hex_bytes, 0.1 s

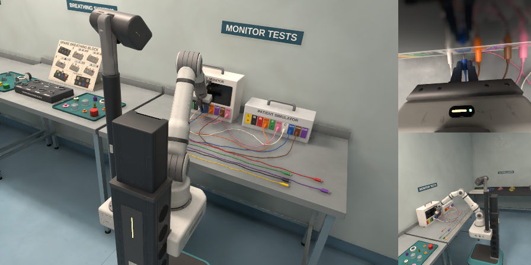R 76 679 1539, 18 91 37, 90 0 -44, 13. Base. Camera 1557, 3 47 88, 100 -7 0

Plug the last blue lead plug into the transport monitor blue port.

826800812800800800FFF800800800
